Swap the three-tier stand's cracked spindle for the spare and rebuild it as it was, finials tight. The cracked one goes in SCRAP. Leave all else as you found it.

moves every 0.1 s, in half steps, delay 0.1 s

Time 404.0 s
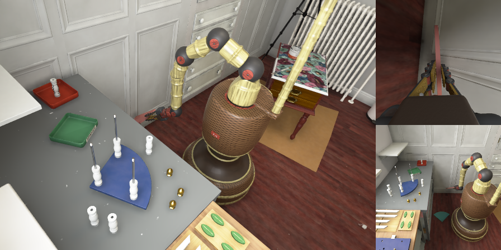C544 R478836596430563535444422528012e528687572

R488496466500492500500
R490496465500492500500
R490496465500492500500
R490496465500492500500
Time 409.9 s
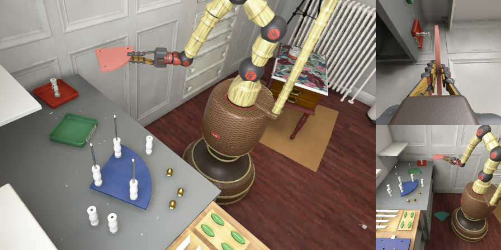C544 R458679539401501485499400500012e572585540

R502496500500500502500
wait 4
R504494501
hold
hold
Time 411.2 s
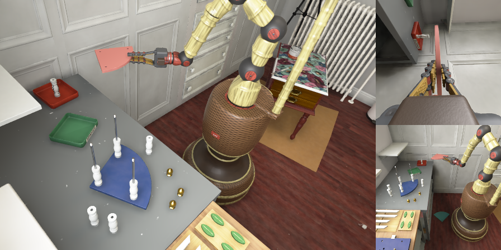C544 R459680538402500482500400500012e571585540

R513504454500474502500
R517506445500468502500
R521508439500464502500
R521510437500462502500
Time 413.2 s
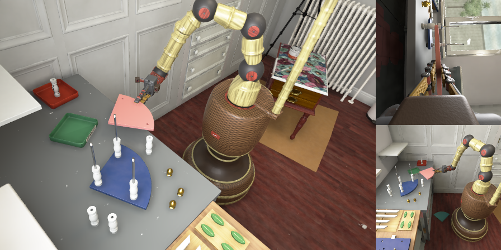C544 R475703479471497404501400503012e539609540

R502536500500500500500
R502522500
R502508500
hold
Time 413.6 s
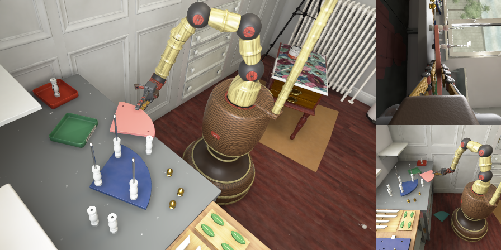C544 R475711478473497404501400503012e534616540

hold
hold
hold
R502504500498500500500
R501512502499500498500
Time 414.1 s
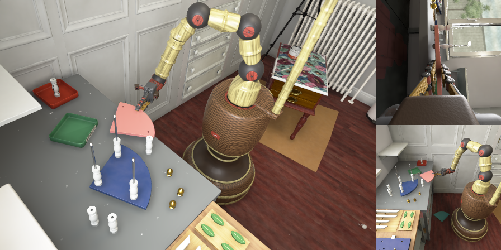C544 R475712478473497404501400503012e534616540

R501522502
R500524502499500498500
R502522500
R502514500
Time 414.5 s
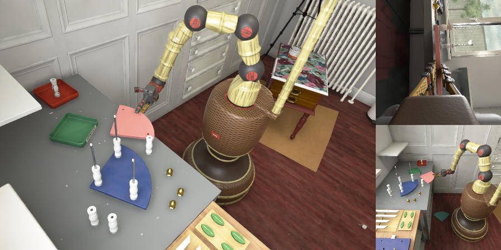C544 R475717478473497404499400503012e532620540

hold
R502498500500500500500
hold
hold
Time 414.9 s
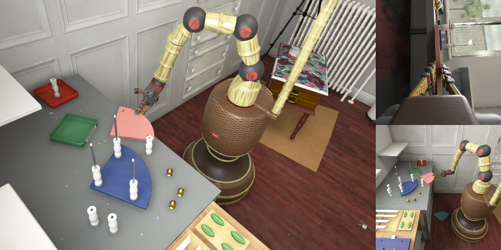C544 R475718478473497404499400503012e531622541

R502498500500500500532
hold
hold
hold
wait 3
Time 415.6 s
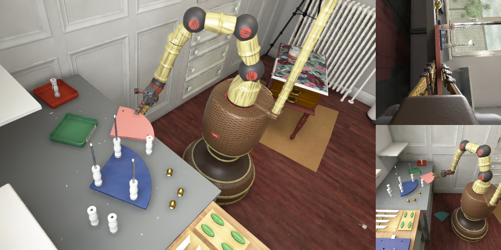C544 R475718478473497404499400503020e531622541

hold
hold
hold
hold
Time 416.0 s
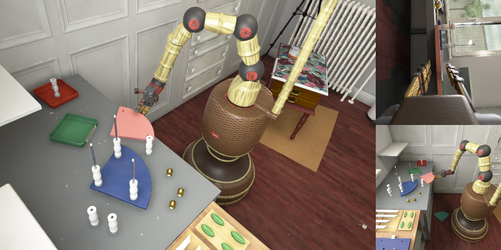C544 R475718478473497404499400503044e531622541

hold
R505496505
R507496514
R510498527
R513498538
R517498551
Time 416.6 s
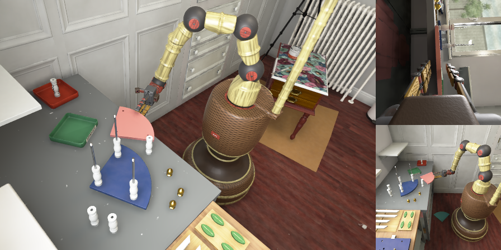C544 R476718481473497404499400503044e531622542

R519498560
R518498562500504500500
R517498558500508500500
R512498538502520499500
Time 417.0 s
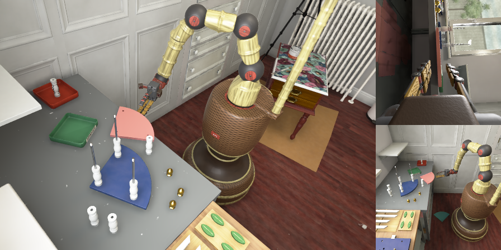C544 R479719492472497404499400503044e533622550

R504498519502530499500
R501498506502536499500
R498498508502538499500
R500498510505538497500
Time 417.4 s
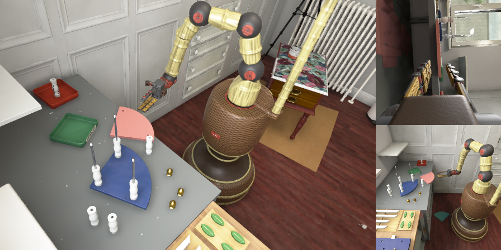C544 R480719497458499409499400502044e538618552

R500496510503538497500
R500496508503538497500
R500500508502538499500
R500498508504538499500
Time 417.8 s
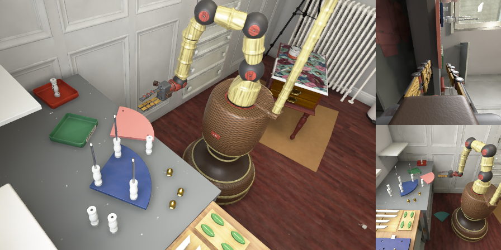C544 R479719499433502426496400500044e543614547

R500498508502538499500
R500496508502538499500
R502498509503538497500
R502504507504536493500
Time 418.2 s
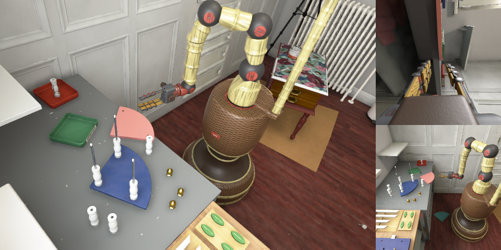C544 R479719501416505446495400498044e546612538

R501514504505530489500
R502534499509522480500
R504550493511514472500
R505558489510510465500
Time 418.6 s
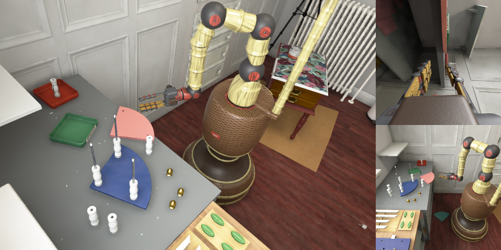C544 R479723502408515465486401495044e548609527

R505562489511510464500
R503558488511510464500
R505554489510508467500
R506546491509506471500
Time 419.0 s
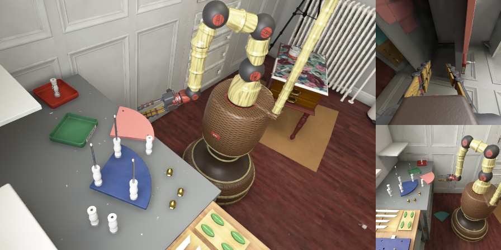C544 R479736500412539473463408490044e549605521

R506536493508506477500
R503522495506504483500
R505514497503502488500
hold
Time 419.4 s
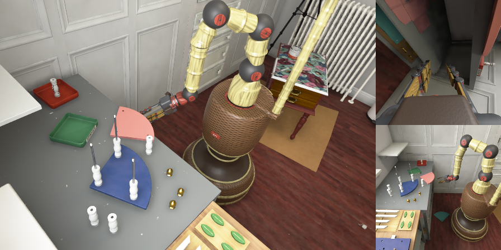C544 R480744499418554479448416487044e549603516

R502500500
Re485498492
hold
hold
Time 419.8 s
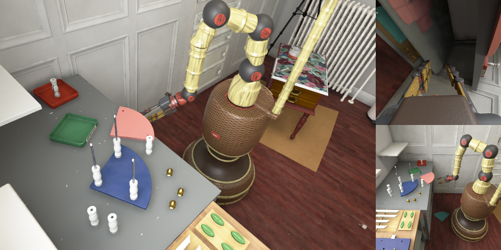C544 R480745498420556479446417487044e548603516

hold
R504506499500500498540
R507520498501500496540
R512542495502498492540
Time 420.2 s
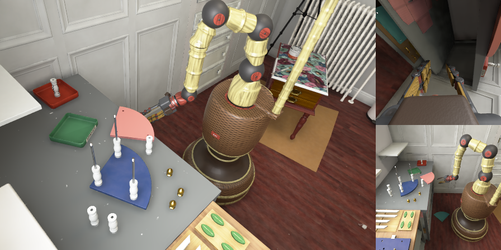C544 R480746498420556479445417486044e548603516

R516564492503496488540
R521588489506496485540
R526602486507496481540
R528608484507496479540
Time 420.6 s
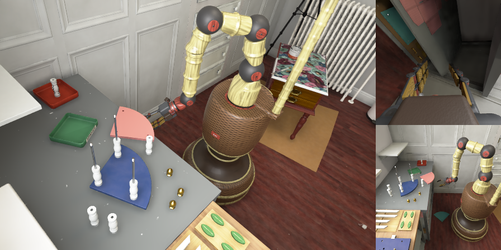C544 R483758497425563479440422484066e542611513

R528608484505496479536
R528610486505494479500
R528610484505494479500e455580473
R528610484507494479500
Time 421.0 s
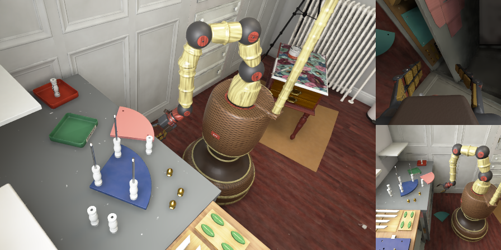C544 R488781494435573480430432478101e533626508

R528610484507494479500
R526606486507494479500
R530608487507494479500
R528608484509492481500
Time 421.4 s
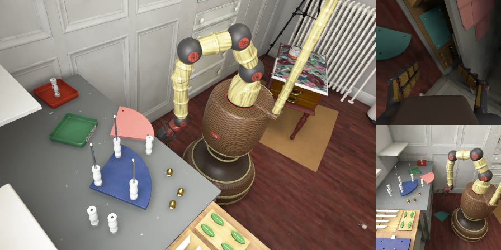C544 R493804491447583481422444472110e526642503

R530608485510490482500
R528604484512484482500
R528602486514478483500
R529602489516470483500
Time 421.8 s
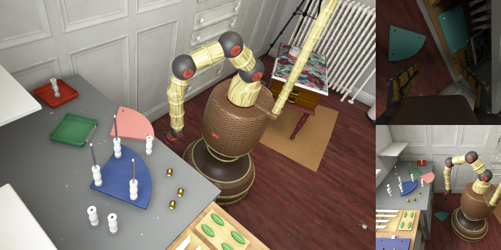C544 R499827487459590484418457463110e523660497

R530600487518464484500
R532598487520458486500
R532596487519454488500
R534596488519448488500
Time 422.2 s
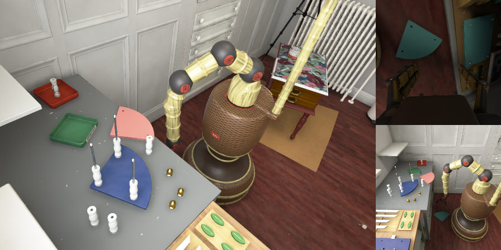C544 R504848485473596488426471440110e522677493

R530594487517444488500
R530592487516444485500
R531590489516444485500
R529588489513444487500
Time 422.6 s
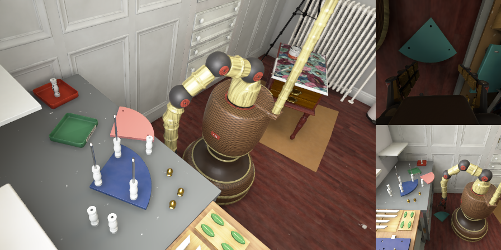C544 R511868483486599493452487413110e523695489

R529582490511446488500
R523570491509454490500
R518554492506464491500
R512536495503476495500
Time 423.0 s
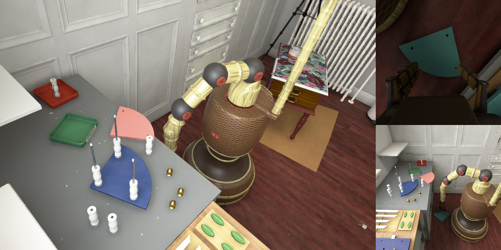C544 R516886481497600498486498401110e528712487

R509520498503484497500
R504508499
Re479504487
Re476500488
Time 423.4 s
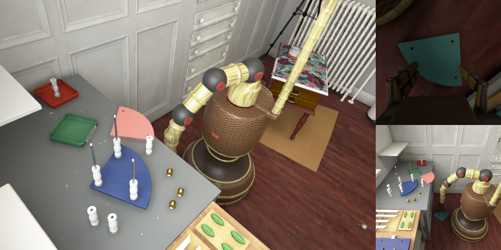C544 R518892480500600500499500400110e530718486

Re476500488
Re476500488
Re476500488
Re476500488
Re476500488
Re476500488
Re476500488
Re476500488
Re475500486
R498498500
Re473500485
Re473500485
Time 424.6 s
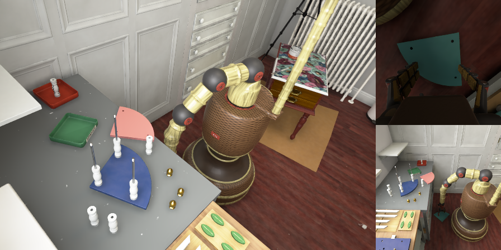C544 R518892480500600500499500400110e530718486

Re473500485
Re473500485
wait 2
R501504502
R503516505
R504532507
R502542509
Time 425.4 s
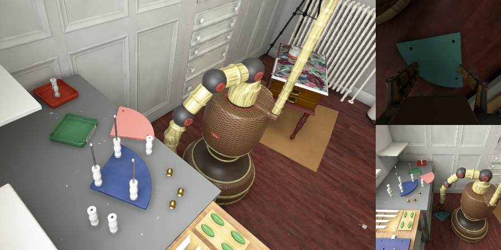C544 R518894480500600500499500400110e530720487

R502540507
R501530504
R500520502
R500516502
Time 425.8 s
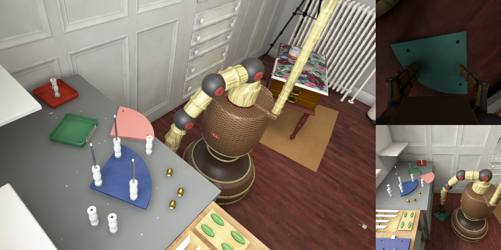C544 R519902482500600501499501400110e532728489

R498512500
R499510498
hold
R502502500
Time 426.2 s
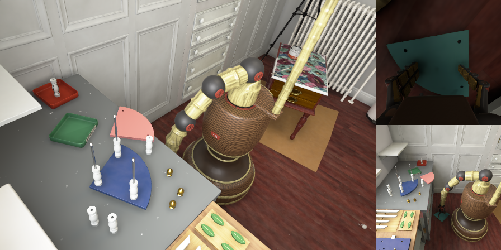C544 R518905481500600500499500400111e534732490

hold
hold
R498502508500506500500
R492502515500514500500
R481502526500526500500
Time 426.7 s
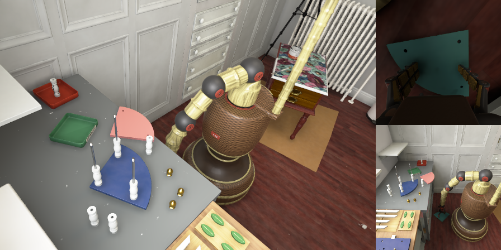C544 R519905482500600500498500400111e534732490

R476502533500536500500e496512534
R474502541500542500500e493512537
R475502543500542500500e493510537
R475502543500542500500e489510536
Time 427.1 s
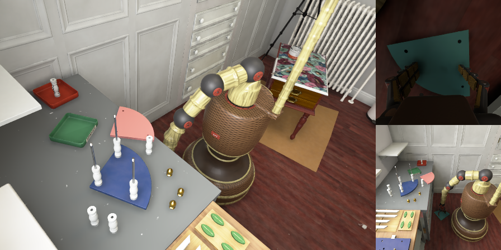C544 R514905487500600500476500403111e532732496

R476502541500542500500e492510535
R476502540500540500500e492510533
R479500538502536500500e494510532
R483500529502528500500
